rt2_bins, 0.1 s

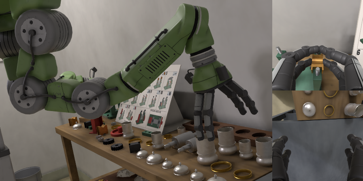R 380 -498 184, 14 -15 -98, 99 1 14, 126, tips 18 -74 147, 18 74 147, -18 74 147, -18 -74 147. L 613 577 161, 93 -1 -36, -1 -100 1, 0, tips 19 8 140, 18 -3 138, -18 -18 146, -18 17 145. Base. Camera -186 -1103 430, 48 86 -16, 85 -50 -17

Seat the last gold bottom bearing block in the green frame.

0 128 128 128 128 128 128 0 128 128 128 128 128 128 128 128 128 128 128 128 128 128 121 128 123 129 225 128 133 130 128 121 131 128 120 131 128 135 131 128 128 128
